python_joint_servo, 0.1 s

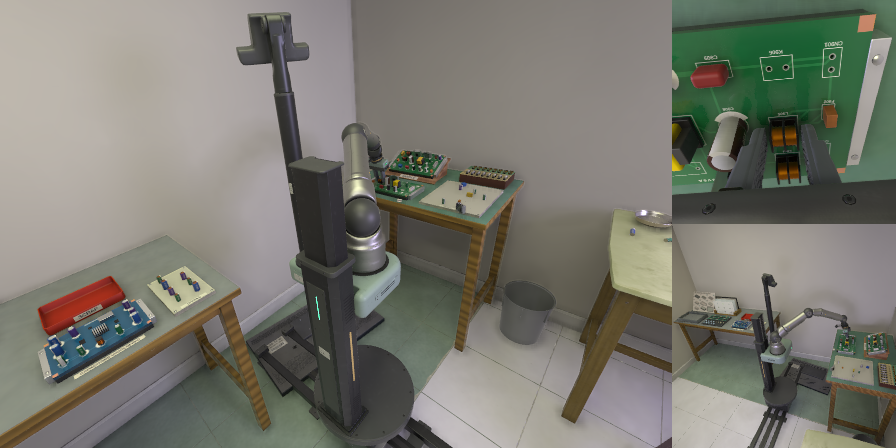R joints -43 59 -23 57 13 52 26, 681 368 33, 29 0 -96, 0 100 0, 30. Torso joints 466. Base. Camera -602 -510 607, 63 61 -47, 66 -75 -8
arm.servo_j([-0.753, 1.025, -0.402, 1.000, 0.232, 0.906, 0.462])
arm.gripper.move(0.030)
torso.move(0.466)
base.move(0.000, 0.000, 0.000)

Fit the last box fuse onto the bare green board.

arm.servo_j([-0.753, 1.020, -0.403, 0.998, 0.231, 0.913, 0.462])
arm.gripper.move(0.038)
